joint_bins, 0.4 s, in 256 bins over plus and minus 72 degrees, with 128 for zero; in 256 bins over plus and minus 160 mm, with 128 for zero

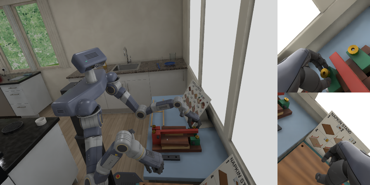R joints 73 45 -41 115 55 -105 -6, 413 -359 242, 0 0 -100, 99 17 0, 18, tips 15 24 125, 16 69 125, 7 44 74, -10 40 66, -22 39 59. L joints -6 46 -3 60 0 -69 3, 672 119 97, -1 0 -100, -100 10 1, 22, tips 16 -30 124, 24 -67 125, 6 -67 126, -9 -40 62, -21 -40 56. Torso joints 659. Base. Camera 487 -846 887, -18 88 -43, 98 13 -13

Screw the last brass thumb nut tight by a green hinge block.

128 128 128 128 128 128 128 47 128 128 128 128 128 128 128 128 128 128 128 128 128 128 128 110 144 130 100 78 106 225 50 127 126 128 128 127 128 128 128 128 127 128 132 128 129 131 128 128 128 128
